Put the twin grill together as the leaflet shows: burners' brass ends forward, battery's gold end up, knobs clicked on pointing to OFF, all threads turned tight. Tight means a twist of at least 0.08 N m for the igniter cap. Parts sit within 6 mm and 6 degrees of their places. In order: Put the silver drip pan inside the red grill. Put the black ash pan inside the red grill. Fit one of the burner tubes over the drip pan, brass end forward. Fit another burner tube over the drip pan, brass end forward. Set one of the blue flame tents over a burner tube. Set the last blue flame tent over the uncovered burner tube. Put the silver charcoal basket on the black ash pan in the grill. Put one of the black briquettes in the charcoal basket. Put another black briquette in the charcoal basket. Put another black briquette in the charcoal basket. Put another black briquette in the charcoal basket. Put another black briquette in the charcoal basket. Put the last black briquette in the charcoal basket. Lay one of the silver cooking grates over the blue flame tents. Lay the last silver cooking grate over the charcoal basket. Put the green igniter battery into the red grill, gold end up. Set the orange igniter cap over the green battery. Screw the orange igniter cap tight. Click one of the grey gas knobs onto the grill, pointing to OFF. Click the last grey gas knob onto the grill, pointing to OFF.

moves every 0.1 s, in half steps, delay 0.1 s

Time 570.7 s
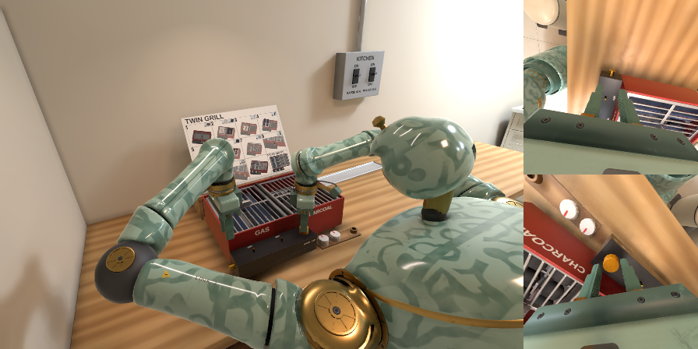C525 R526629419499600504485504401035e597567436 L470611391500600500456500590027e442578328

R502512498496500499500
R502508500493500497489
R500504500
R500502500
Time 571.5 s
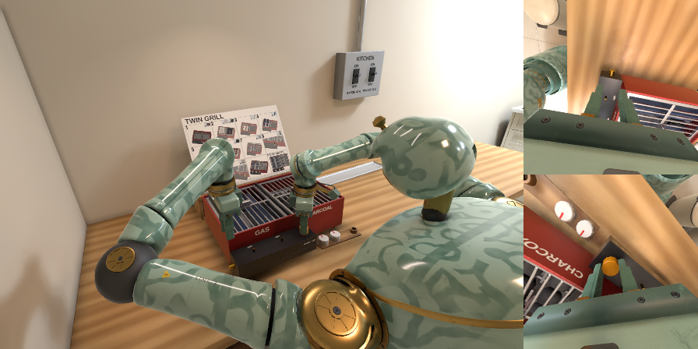C525 R526631419500600500462500408028e596567436 L470611391500600500456500590027e443578328

R500502500500608500500
R500502500500610500500
R500502500500612500500
R500502500500606500500
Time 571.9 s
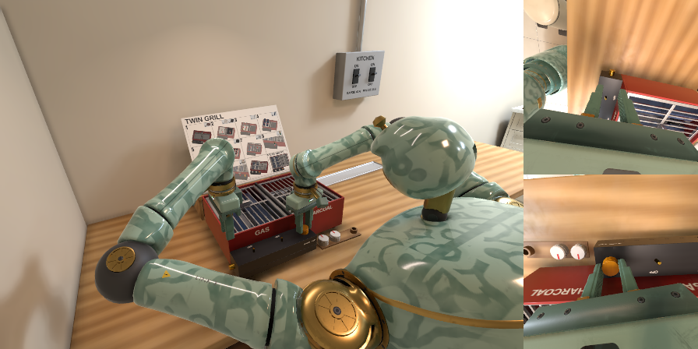C525 R526631419500600500409500458028e595557431 L470611391500600500456500590027e443578328

R500500500500578502500
R500500500500548502500
R500500500500524500500
R500500498500510500500
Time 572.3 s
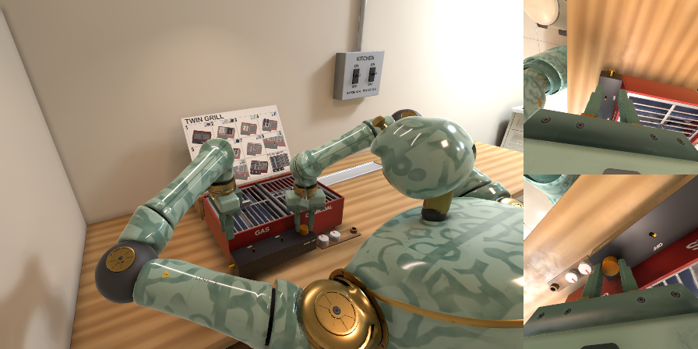C525 R526631419500600500400500497028e595553428 L470611391500600500456500590027e442578328

hold
hold
R500500498500500500511
hold
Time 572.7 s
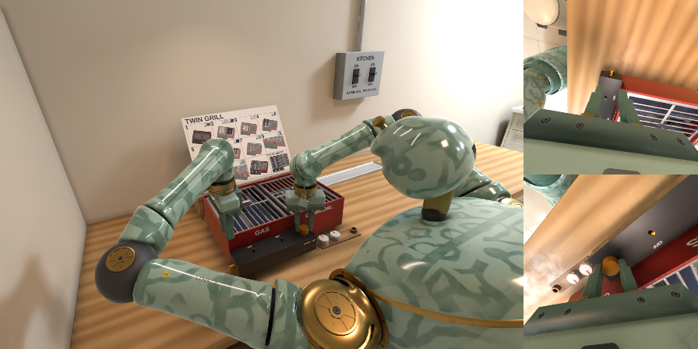C525 R526631419500600500400500498037e595553428 L470611391500600500456500590027e443578328

hold
R500498500
R500494500
R500480500
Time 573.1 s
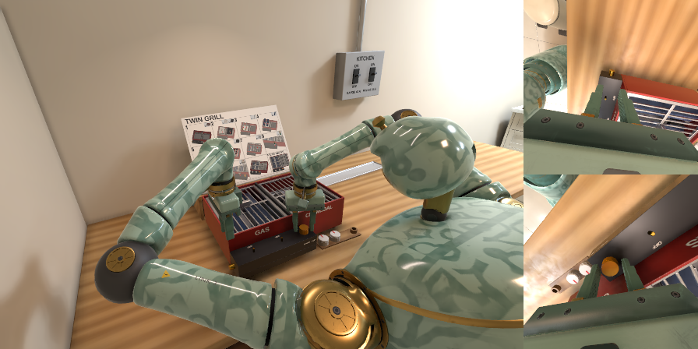C525 R526631419500600500400500499039e594553428 L470611391500600500456500590027e442578328

R502462498
R502436498e513482493
R509420502502496500511e522484498
R538438515508470500500
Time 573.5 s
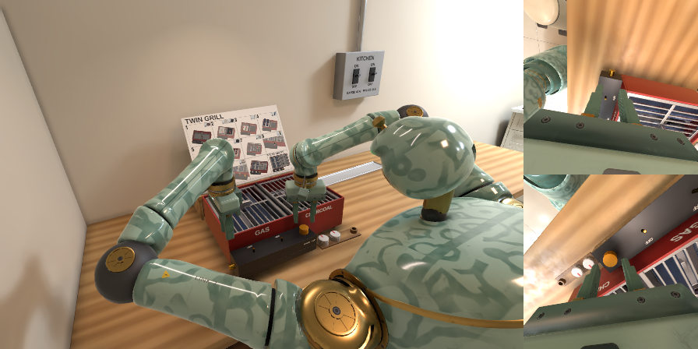C525 R527618419500600501400500497048e598549426 L470611391501600501456500590027e442578328

R571468527515440503500
R588492533520424506500
R595514534520420508500
R592538532518420509500
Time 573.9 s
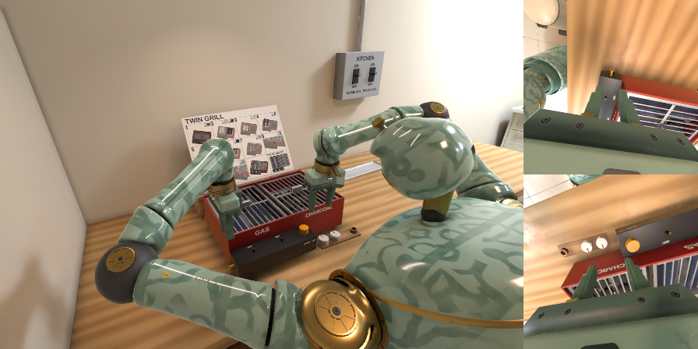C525 R544615426491599512415499447050e620552435 L470611391501600501456500590027e442578328

R584560530516426509500
R559572519512448508500
R533574510505472505500
R513556504502488502500
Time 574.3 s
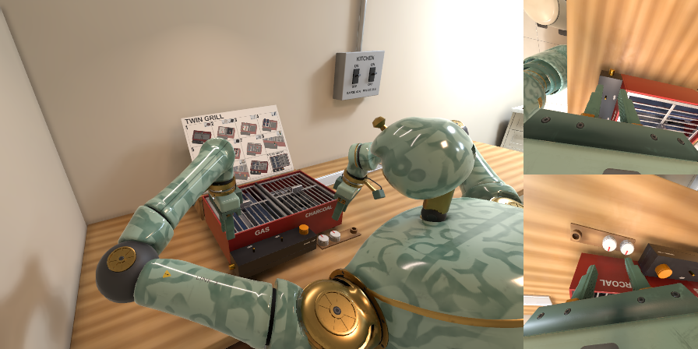C525 R557630431479597514443500418050e639569442 L470611391500600501456500590027e442578328

R504532499500496500500
R502514498
R502506500
hold
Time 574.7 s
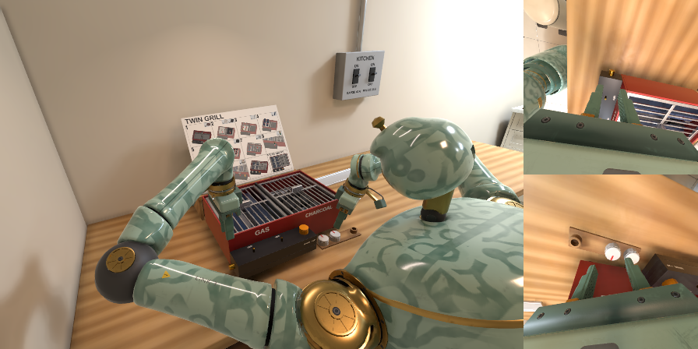C525 R558635431478597514445500417050e639572443 L470611391500600500456500590027e442578328

hold
R500500498
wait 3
R500516498500490500500
R499534494502482500500
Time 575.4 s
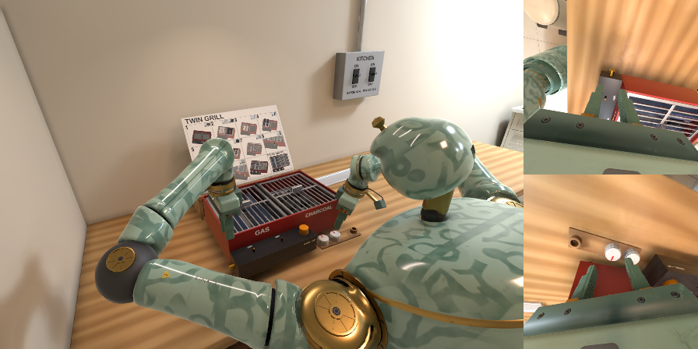C525 R557635431478597514446500416050e639574443 L470611391500600500456500590027e442578328

R497548496502484500500
R496554499500488500500
R496546499
R498530500
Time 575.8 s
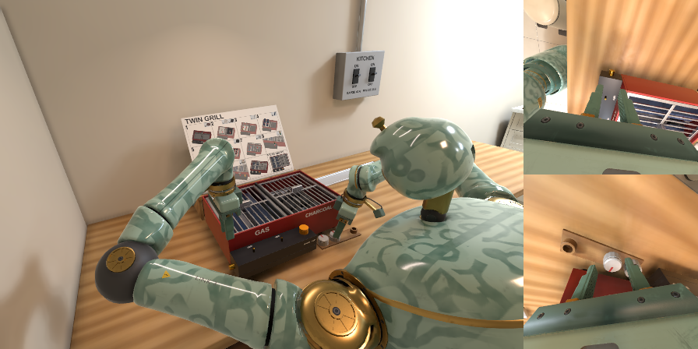C525 R556646431477597511455500411050e637582445 L470611391500600500456500590027e442578328

R500514500
R500506500500500500460
R500502500500500500460
R500498498500500500465
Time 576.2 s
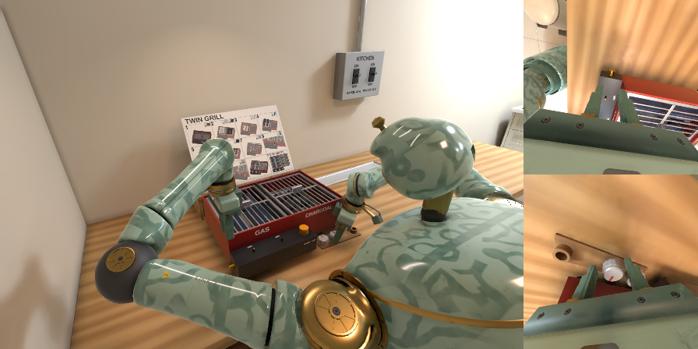C525 R556649431477597511455500411035e637583446 L470611391500600500456500590027e442578328

hold
hold
hold
R502482500
R500462500
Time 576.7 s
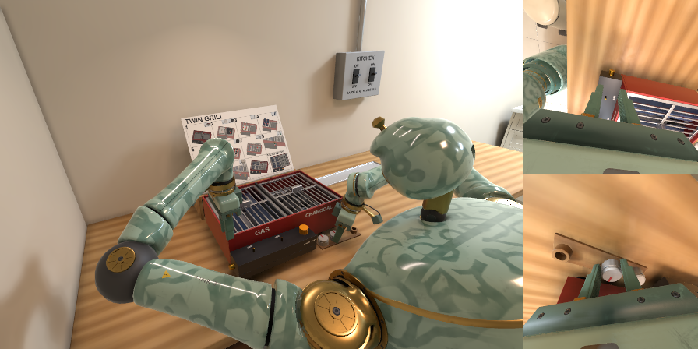C525 R556647431477597511455500411035e637582445 L470611391500600500456500590027e442578328

R500442498
R500426498500500500500
R493412495
R480404490500498500500
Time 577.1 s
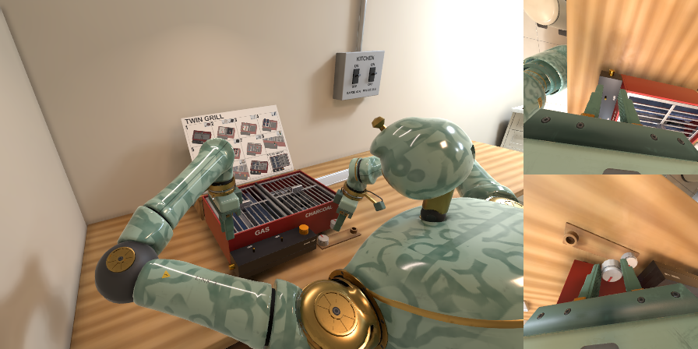C525 R555632430477597512455500411035e638572443 L470611391500600500456500590027e442578328

R450416475500494500500
R421436461500492500500
R403462452500492500500
R394486448500492502500
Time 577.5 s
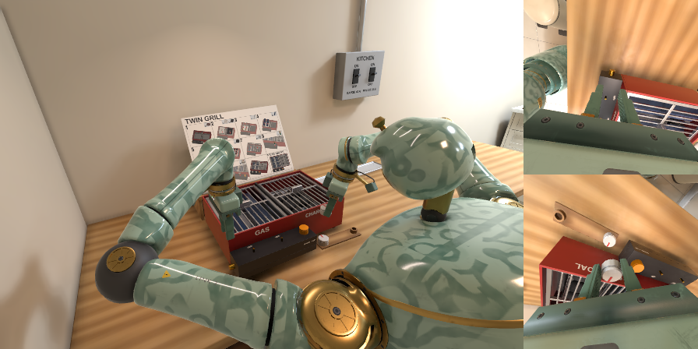C525 R540618423477597510460500408035e622562440 L470611391500600500456500590027e442578328

R392498448500490502500
R394500450500490502500
R407500455500492502500
R425500462501492504500
